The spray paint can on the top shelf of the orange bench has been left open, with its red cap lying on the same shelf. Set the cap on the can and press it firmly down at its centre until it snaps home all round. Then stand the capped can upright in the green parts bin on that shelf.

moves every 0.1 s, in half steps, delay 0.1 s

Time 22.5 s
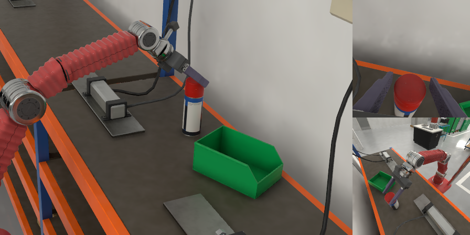C528 R527691684565564541553500415076

hold
hold
hold
R498498498500500500460
R498498498500500500460
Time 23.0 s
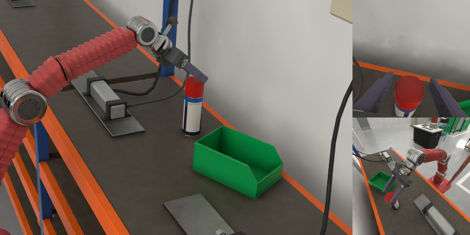C528 R527689684565564541553500415076

R500498500500500500460
R500498500
hold
R498496500500500500460
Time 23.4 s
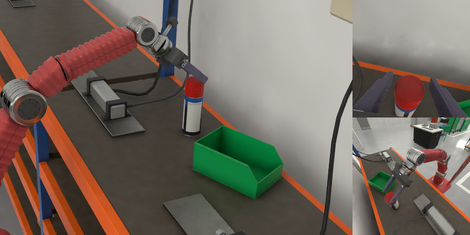C528 R527689684565564541553500415073

R500496500500500500460
R500498500500500500460
R500498498500500500460
R498498498500500500463
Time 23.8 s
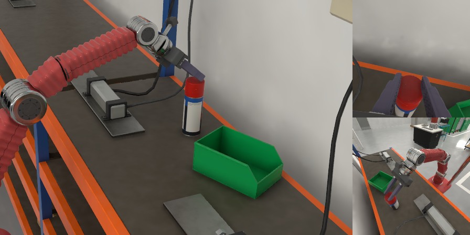C528 R527689684565564541553500415037

hold
hold
R500496500
hold
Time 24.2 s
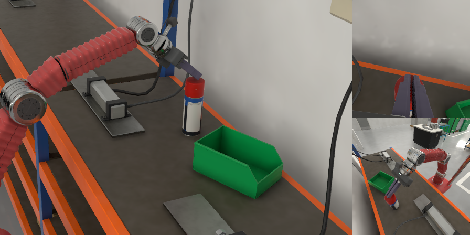C528 R527689684565564541553500415001

R500500500
R498506500
R498512500
R498516500
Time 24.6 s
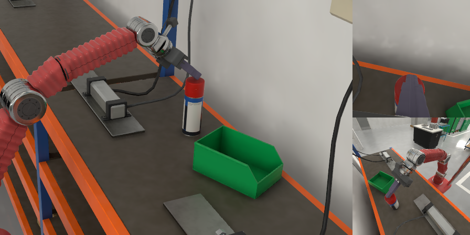C528 R527690684565564541553500415000

R500528500
R500538500
R502542502
R504542504
